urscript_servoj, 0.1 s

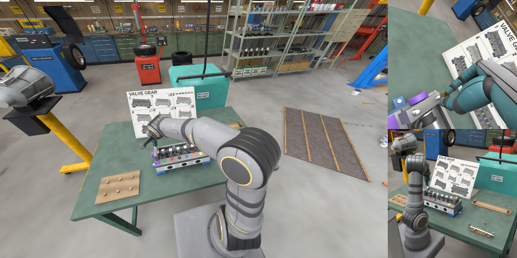R joints 11 8 43 110 -20 28 21, 461 228 157, 0 0 -100, 92 40 0, 2, tips 13 28 104, 13 48 106, 5 38 53. Torso joints 537. Base. Camera 19 139 652, 70 -18 -70, -24 -97 0
servoj([0.1881, 0.1432, 0.7423, 1.9272, -0.3418, 0.4870, 0.3597])
rq_move(247)
set_thumb([0.013, 0.028, 0.104])
set_index([0.013, 0.048, 0.106])
set_middle([0.005, 0.038, 0.053])
set_torso([0.537])
set_base([0.000, 0.000, 0.0000])

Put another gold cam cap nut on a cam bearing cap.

servoj([0.1750, 0.1501, 0.7338, 1.9254, -0.3668, 0.4864, 0.3905])
rq_move(255)
set_thumb([0.014, 0.041, 0.100])
set_index([0.015, 0.035, 0.101])
